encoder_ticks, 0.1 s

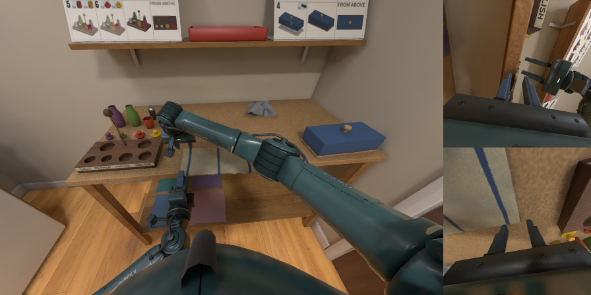R joints 72 -10 -69 57 -140 87 61, 585 99 81, 43 1 -90, 1 100 1, 39. L joints 3 24 -52 115 -69 -58 172, 456 102 43, 100 3 0, 0 -1 100, 24. Torso joints 301. Base. Head -6 41. Camera 113 -8 476, 75 -7 -66, -10 -100 0
2866,1932,1265,2697,450,3035,2738,39,2077,2322,1457,3352,1259,1389,4006,24,301,0,0,2048,1984,2519

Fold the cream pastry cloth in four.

2866,1932,1265,2697,450,3035,2738,39,2085,2318,1461,3342,1265,1395,4006,24,301,0,0,2048,1985,2519
